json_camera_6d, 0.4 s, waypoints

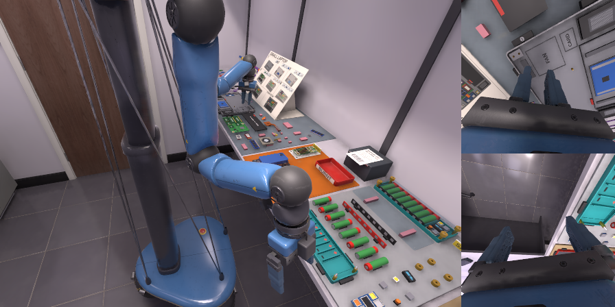R 139 261 522, 13 90 41, 78 -35 52, 94. L 92 -302 1361, -3 81 59, -95 -21 24, 26. Base. Camera 602, 3 -81 -59
{"right": {"position": [0.139, 0.261, 0.522], "rotation": [-0.616, -0.251, 0.747, 0.777, -0.350, 0.523], "gripper": 0.094}, "left": {"position": [0.092, -0.302, 1.361], "rotation": [-0.324, 0.552, -0.769, -0.946, -0.215, 0.245], "gripper": 0.026}, "base": [0.000, 0.000, 0.000]}

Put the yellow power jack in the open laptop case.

{"right": {"position": [0.139, 0.261, 0.522], "rotation": [-0.616, -0.251, 0.747, 0.777, -0.351, 0.522], "gripper": 0.094}, "left": {"position": [0.157, -0.223, 1.255], "rotation": [-0.696, 0.409, -0.590, -0.718, -0.425, 0.552], "gripper": 0.026}, "base": [0.000, 0.000, 0.000]}
